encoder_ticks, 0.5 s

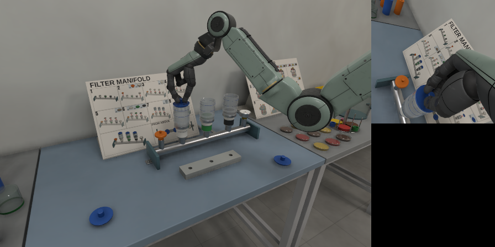R joints -1 33 100 9 -96 -11, 724 58 230, 0 0 -100, 97 26 0, 5, tips 20 43 148, 31 65 150, 8 68 150, -13 52 67. Torso joints 662. Camera 293 628 473, 53 -73 -43, -81 -58 0
2040,2423,3182,2149,951,1928,5,20,43,148,31,65,150,8,68,150,-13,52,67,662

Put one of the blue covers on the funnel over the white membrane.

2040,2417,3178,2148,962,1927,0,20,44,148,31,64,150,8,67,149,-13,51,67,662
